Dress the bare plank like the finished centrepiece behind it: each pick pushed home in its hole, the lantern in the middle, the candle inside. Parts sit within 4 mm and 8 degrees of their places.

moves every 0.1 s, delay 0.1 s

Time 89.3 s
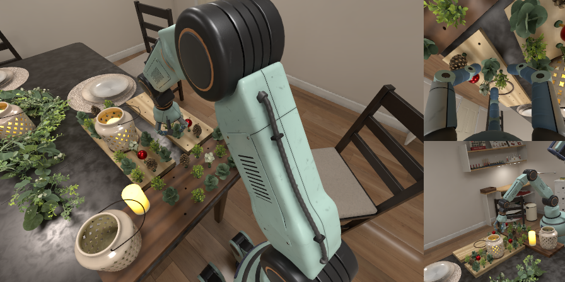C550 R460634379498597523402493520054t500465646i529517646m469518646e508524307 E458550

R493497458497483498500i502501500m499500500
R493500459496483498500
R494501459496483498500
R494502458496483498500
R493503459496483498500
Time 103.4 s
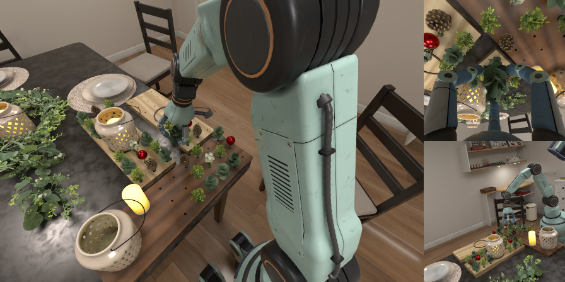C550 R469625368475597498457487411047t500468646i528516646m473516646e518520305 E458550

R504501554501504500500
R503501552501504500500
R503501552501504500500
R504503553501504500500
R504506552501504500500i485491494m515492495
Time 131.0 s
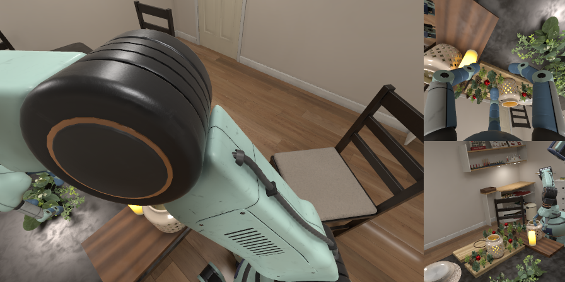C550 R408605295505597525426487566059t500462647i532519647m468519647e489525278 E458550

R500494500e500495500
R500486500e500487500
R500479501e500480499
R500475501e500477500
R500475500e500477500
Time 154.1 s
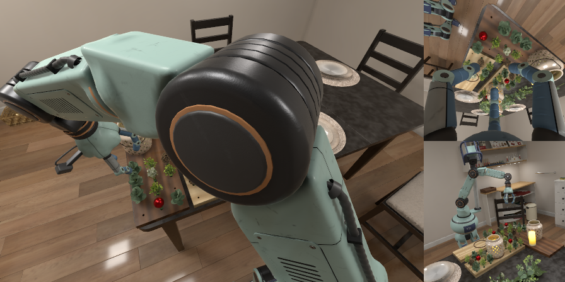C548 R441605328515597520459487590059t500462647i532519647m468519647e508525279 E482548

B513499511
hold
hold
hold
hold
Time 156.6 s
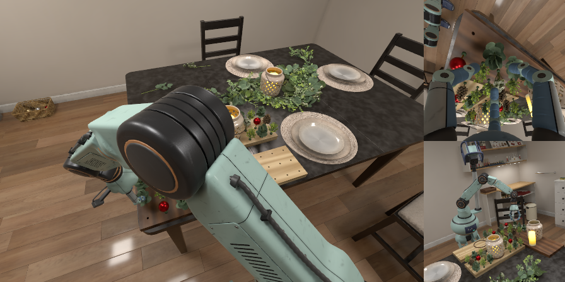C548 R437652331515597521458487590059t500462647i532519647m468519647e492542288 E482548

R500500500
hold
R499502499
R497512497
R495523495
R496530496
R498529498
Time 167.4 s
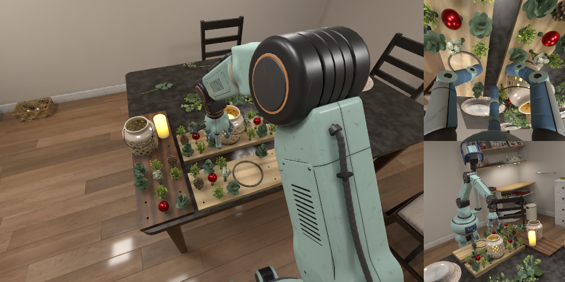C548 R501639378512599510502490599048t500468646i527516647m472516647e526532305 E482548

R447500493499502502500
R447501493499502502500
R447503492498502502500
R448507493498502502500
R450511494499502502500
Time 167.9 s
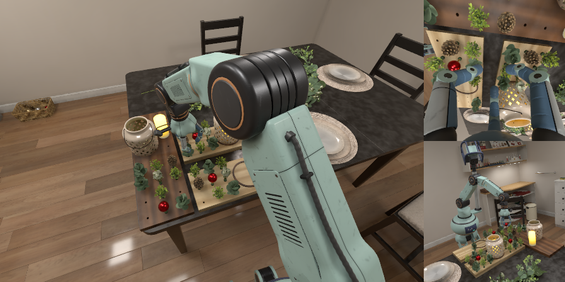C548 R472641373509599506506493600048t500468646i527516647m472516647e513540307 E482548

R458516494499502502500
R469519495498502502500
R481519498498502502500
R491516500
R497511500500501501500
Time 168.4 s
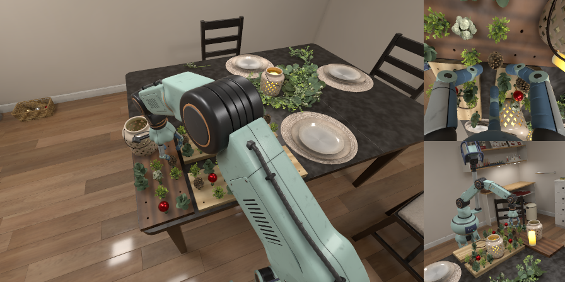C548 R457650371507600503510496599048t500468646i527516647m472516647e504551310 E482548

R499506500
hold
R501501500
hold
hold
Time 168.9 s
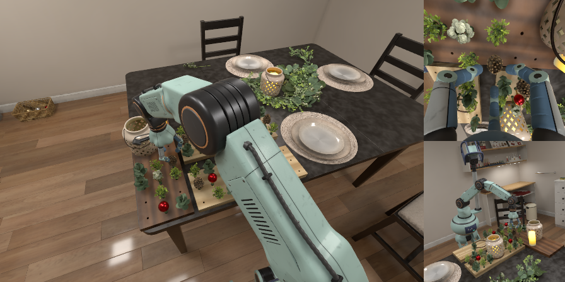C548 R457652371507600503510496599048t500468646i527516647m472516647e504551310 E482548

R500510501
R500520502
R500525502
R500523501
R501519500
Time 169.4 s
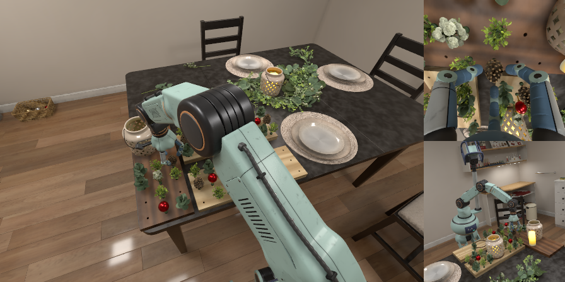C548 R457661371507600503510496599048t500468646i527516647m472516647e502556313 E482548

R500513500
R500507500
hold
hold
Rt500504500i495497500m505497500
hold
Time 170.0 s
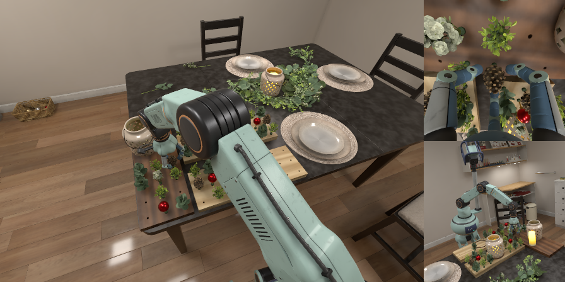C548 R457665372507600503510496599046t500468646i527515647m473515647e502558314 E482548

Rt500504500
Rt500504500i495497500m505497500
Rt500504500i495497500m502499500
Rt500502499i496498498m504498498
Rt500507497i490494495m511494495
Rt500512495i484491492m517490492
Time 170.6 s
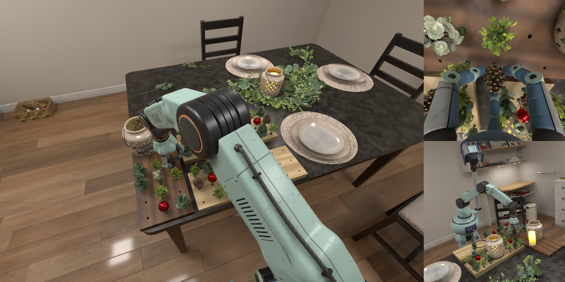C548 R457665372507600503510496599037t500472647i522513647m477513647e502558313 E482548

Rt500513495i484491492
R500498500i484491492
R500495500
R500493500
R500492500
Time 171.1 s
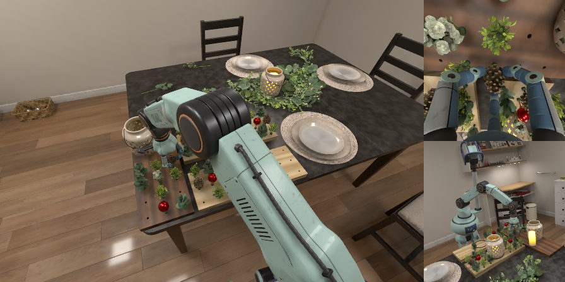C548 R457663372507600503510496599034t500474646i521512646m479512646e502557313 E482548

R500489500
R500484500
R502476500
R506470500
R517464501499500500500
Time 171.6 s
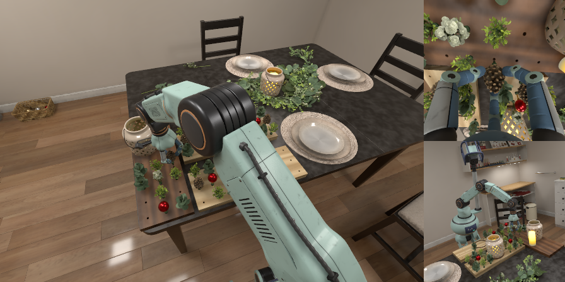C548 R457654372507600504510496599034t500474646i521512646m479512646e505551311 E482548

R529462502
R541470502
R549479503
R552488504
R554494504
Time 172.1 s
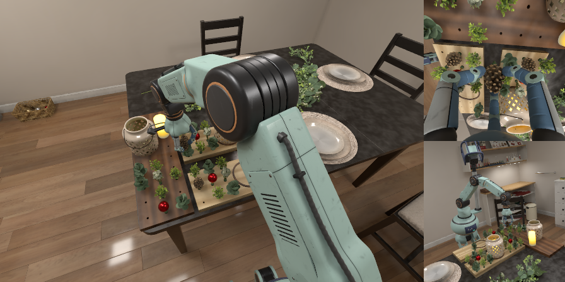C548 R477638373506600503510496599034t500474646i521512646m479512646e519537307 E482548

R554498503
R554499503
R554500503
R554500503
R554500504
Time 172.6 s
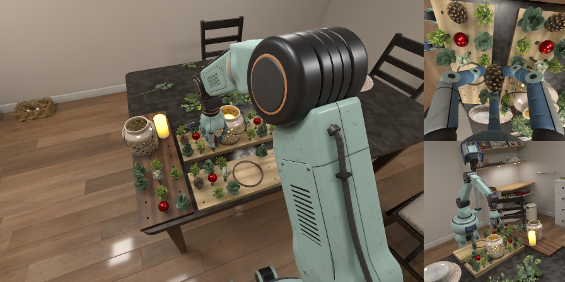C548 R507638376506600503510496599034t500474646i521512646m479512646e532530305 E482548

R554501504
R555501504
R554500503
R554500503
R554500503
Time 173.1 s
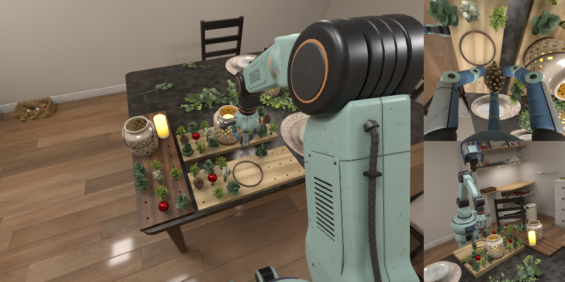C548 R537638378506600503510496599034t500474646i521512646m479512646e544527305 E482548

R554500503
R553501503
R554503504
R554506504499500500500
R553512503
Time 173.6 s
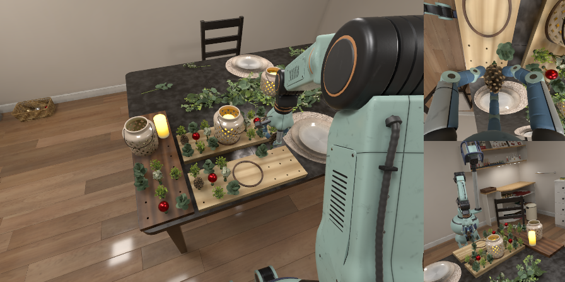C548 R567639381506600503510496599034t500474646i521512646m479512646e555529308 E482548

R549518503
R539523503
R526525502
R514523501
R506518500
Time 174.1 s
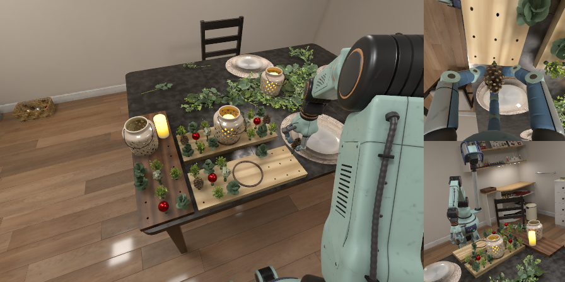C548 R588650382506600502510497599034t500474646i521512646m479512646e564537315 E482548

R502511500
R500506500
hold
hold
R500500500
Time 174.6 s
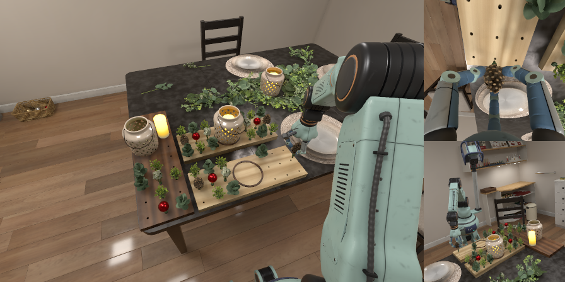C548 R589654382506600503510497599034t500474646i521512646m479512646e564538316 E482548

hold
R500501500
R500507501
R500512502499500501500
R501511502
R501508501
R501506501
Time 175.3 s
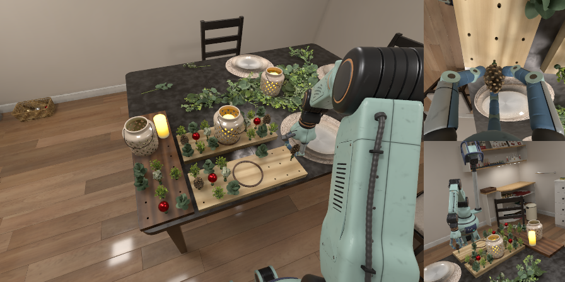C548 R589659383506600502510498599034t500474646i521512646m479512646e565541318 E482548

R502505501
R501504501
R500504500
R500506500
R500509500
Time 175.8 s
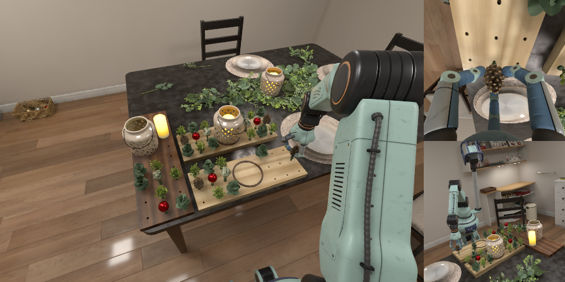C548 R590661383506600502510498599034t500474646i521512646m479512646e566543320 E482548

R500510500
R500510500
R500508500
R500506500
hold
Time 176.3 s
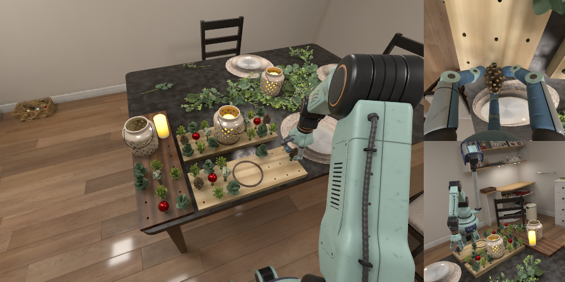C548 R590665384506600502510498599034t500474646i521512646m479512646e566544321 E482548

hold
R500503500t500509497i489494496m512494495
R500500500t500503499i496498499m504498499
R500498500t500499500i501500500m499500500
R500495500t500497500i502501500m497501500
R500486500t500497500i502501500m497502500
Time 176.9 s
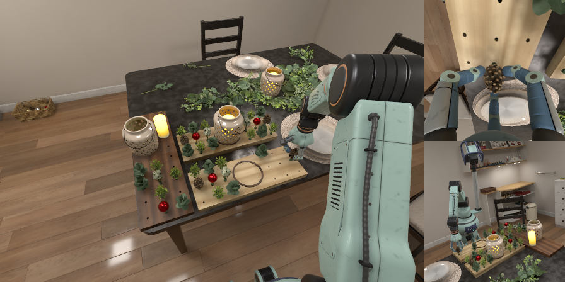C548 R590664383506600502510498599037t500472646i523513646m477512646e566544320 E482548

R498477500
R489470498500499499500t500499500i503502500m497502500
R478469495501497499500t500495500i507504500m494504500
R465475492501497499500t500493500i508505500m492505500
R455485490501497499500
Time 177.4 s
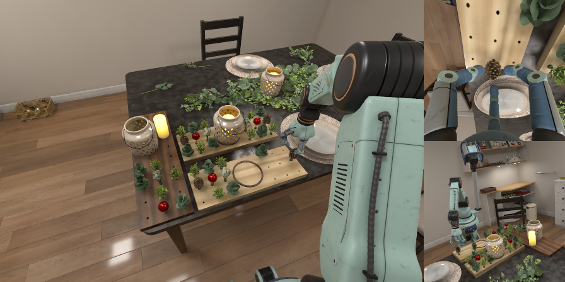C548 R583650382507600503508496600048t500468646i527515646m472516646e560534313 E482548

R450492489501497499500i504503500
R449496489501497499500
R450498489501497499500
R450499488500498499500
R450500489500498499500
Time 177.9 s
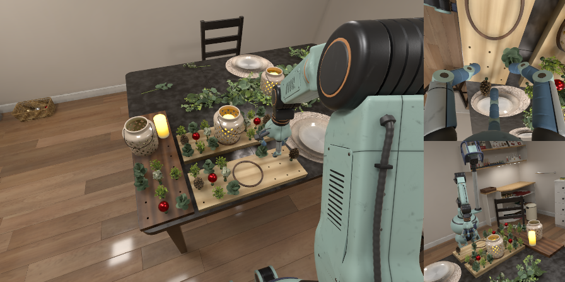C548 R556647375509599506502494600059t500463646i533519646m467519646e547528306 E482548

R449501489501497499500
R449500489501497499500
R449499488501497500500
R450500489501497500500
R450500489501497499500
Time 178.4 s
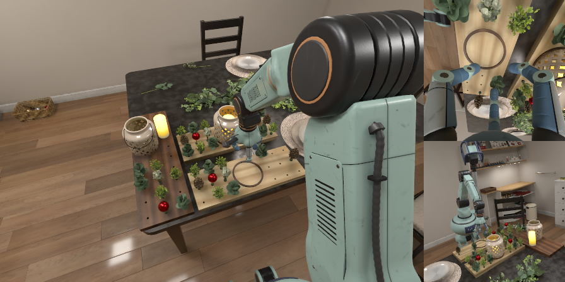C548 R528647369511599508497492600059t500463646i533519646m467519646e536526301 E482548

R450500489501497499500
R450500489501497499500
R449500489501497499500
R450500489500497500500
R449500489500497500500
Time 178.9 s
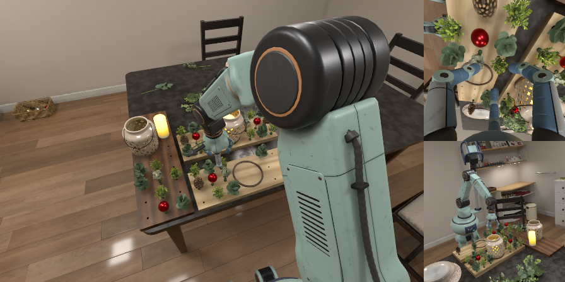C548 R501647362513599511491490599059t500463646i533519646m467519646e525528299 E482548

R449501489501497499500
R450500489501497499500
R450500489501497499500
R450500489501497499500
R449500489501497499500
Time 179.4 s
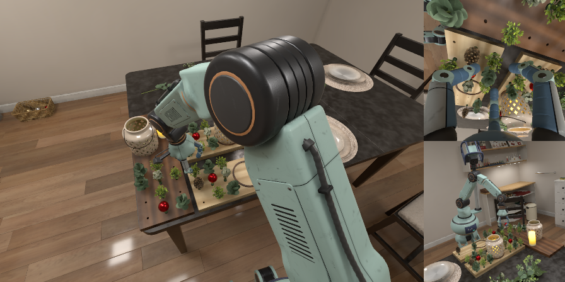C548 R473647355515598513485489598059t500463646i533519646m467519646e511534298 E482548

R450500489501497499500
R450501489501497499500
R450502489501497500500
R451503489501497500500
R457505490501497499500
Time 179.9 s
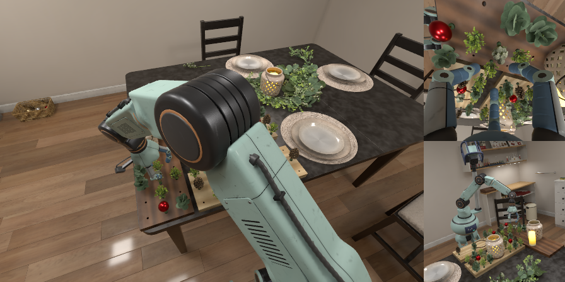C548 R446647349516597515480488597059t500463646i533519646m467519646e496544296 E482548

R463507492501497499500
R473508494501497499500
R483508497501498499500
R491506498
R497504499500499500500
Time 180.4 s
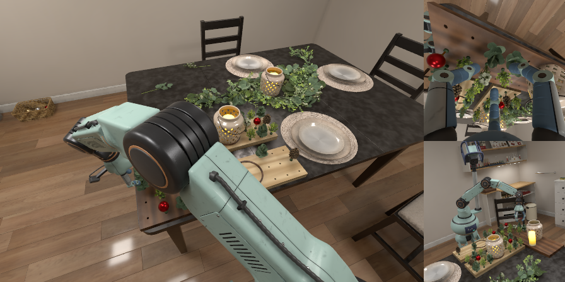C548 R430651345518597518475487596059t500463646i533519646m467519646e487554295 E482548

R500502500
hold
hold
hold
R500512499
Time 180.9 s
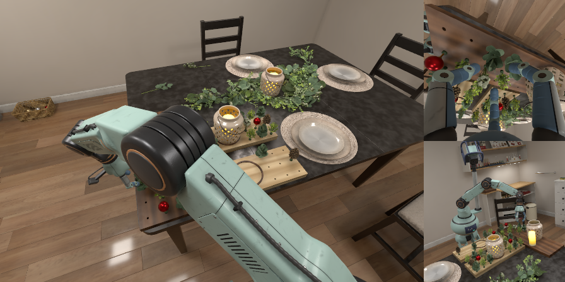C548 R430652345518597518474487596059t500463646i533519646m467519646e487554295 E482548

R500525499
R500530499
R500529499
R500523499
R500515500
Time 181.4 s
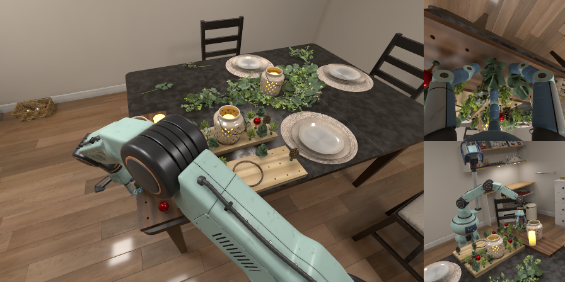C548 R430665344518597518474487596059t500463646i533519646m467519646e484561297 E482548

R500508500
hold
hold
Rt500504500i496498500m504498500
hold
Ri496498500m504498500
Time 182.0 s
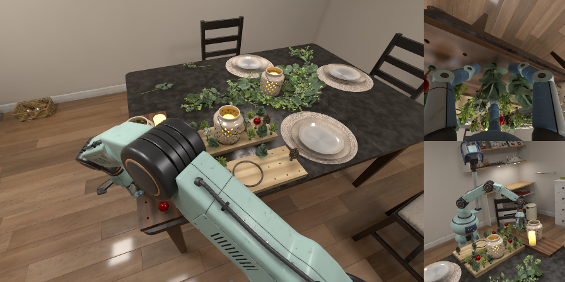C548 R430667344518597518474487596054t500466646i530518646m469518646e483562297 E482548

Rt500504500i496498500m504498500
Ri496498500m504498500
Rt500499500i499499500m501500500
Rt500504499i493496498m507496498
Rt500509497i487492495m513492495
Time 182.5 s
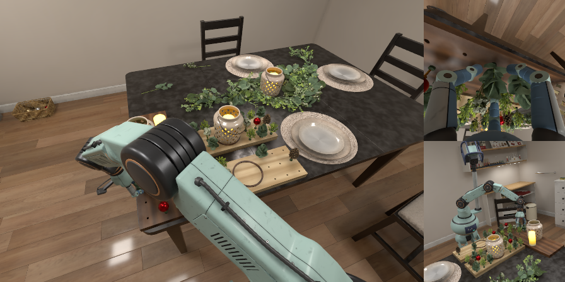C548 R430667344518597518474487596051t500467646i528517647m471517647e483562297 E482548

Rt500513496i483490493m517490493
R500498500m516491494
R500496500i485491494
R500493500
R500491500
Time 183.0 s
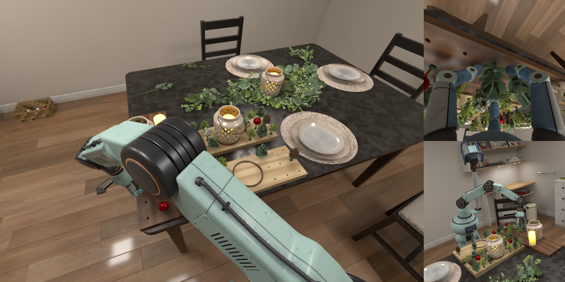C548 R430666344518597518474487596047t500468646i527516646m472516646e484561297 E482548

R500488500
R501485500
R501477500500503500500
R502469500500507500500
R511461501500510500500
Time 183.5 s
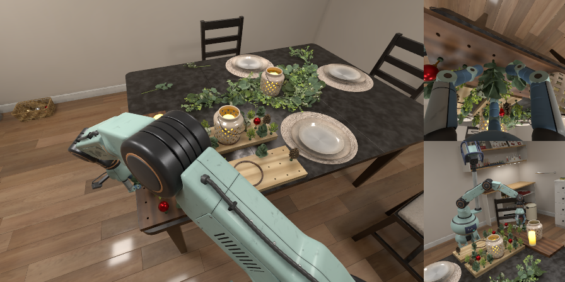C548 R430655344519597517479487597047t500468646i527516646m473516646e486555295 E482548

R522457503500511500500
R535463505500512500500
R545472505499512499500
R550483506499512499500
R553490506500512500500
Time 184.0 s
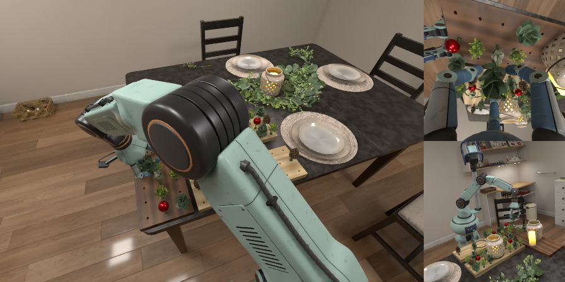C548 R450638347522597512501488599047t500468646i527516646m473516646e500539295 E482548

R554495506500511500500
R555498506500511499500
R554500506500512499500t500512496i486490494
R554500506500512499500
R554500506500512499500
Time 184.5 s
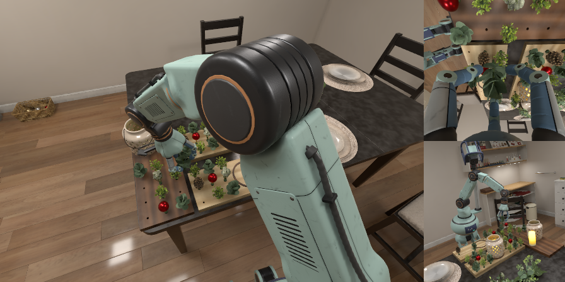C548 R480636351524597507523487597047t500468646i527516646m473516646e516528294 E482548

R554500506500512500500
R555500506500512500500
R554500506500511499500
R555500506499511499500
R555500507500512499500
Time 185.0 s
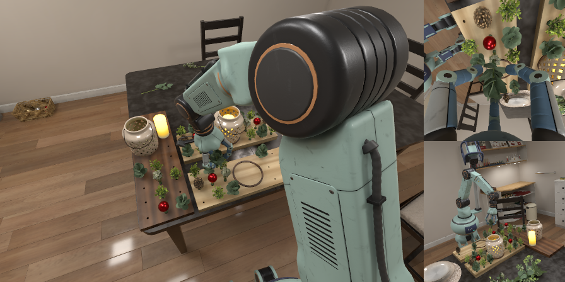C548 R510637355525597501543488589047t500468646i527515646m473516646e529523294 E482548

R554500507500512500500
R555500506500512500500m514491495
R554500506500512499500
R554500506500511499500
R554501506500511499500
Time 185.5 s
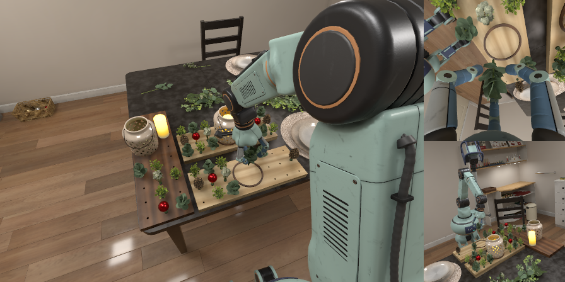C548 R540637359524597496562488577047t500468646i527515646m473516646e540521295 E482548

R554501506500511499500
R555504506500512499500
R553509506500512499500
R550518506500512499500
R546525506501511499500
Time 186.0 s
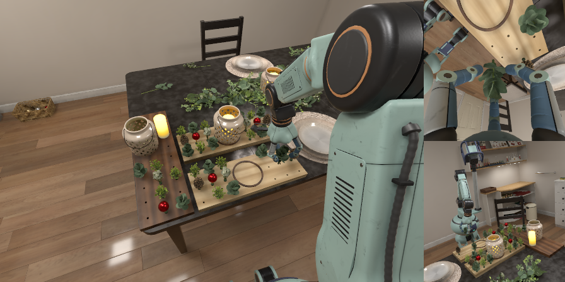C548 R569641362523597490578488561047t500468646i527515646m473516646e550525302 E482548

R533529504500511499500
R521530502500511500500
R511526501501511500500
R504519501501511499500
R501511500
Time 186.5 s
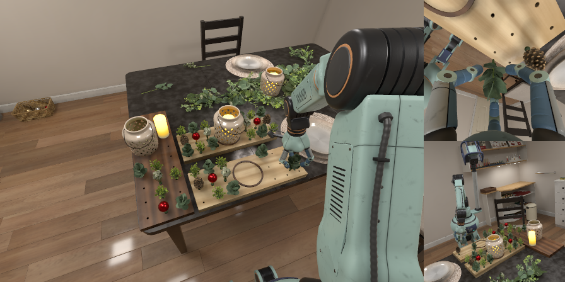C548 R580655364521597486589488543047t500468646i527515646m473516646e556533312 E482548

R500506500500502500500
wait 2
R500500500
hold
R500501500
R500507500502500500500
R500513500504500499500
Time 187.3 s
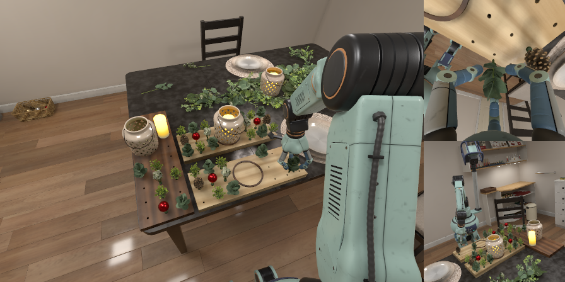C548 R580657364520597486590487542047t500468646i527515646m473516646e556535313 E482548

R500512500
R500508500m513490495
R501506500
R501505500
R500505500
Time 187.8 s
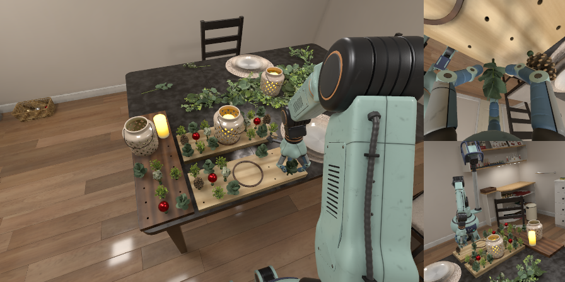C548 R581663364521597489590485541047t500468646i527515646m472515646e557536315 E482548

R500505500
R500506500
R500508500
R500510500
R500510500
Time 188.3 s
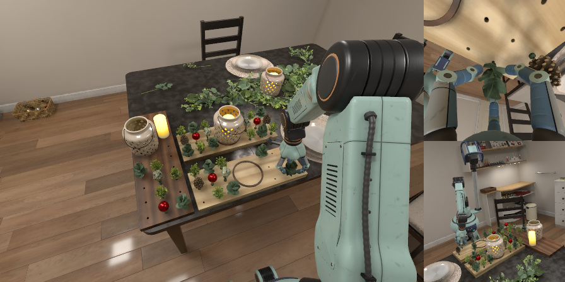C548 R581666364521597489590485541047t500468646i527516646m472515646e557538317 E482548

R500508500
R500506500
hold
Ri488489495m515491495
R500505500
hold
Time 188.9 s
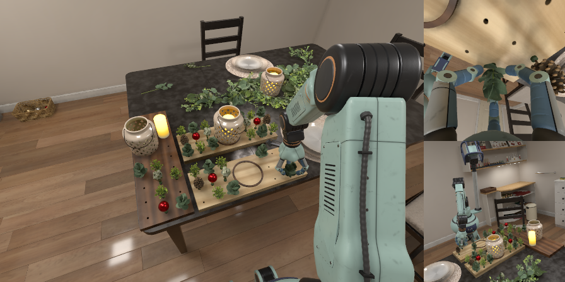C548 R581667364521597489590485541047t500469645i526516646m472515646e557539318 E482548

Rt500509497i491491496m512493496
R500503500t500503499i497497499m504498499
R500501500t500499500i501501500m499500500
R500501500t500497500i503501500m497501500
Rt500496500i503501500m497501500
Ri502501500m498501500
Rt500499500
Rt500499500i502501500m499501500
R500499500t500499501i503501501
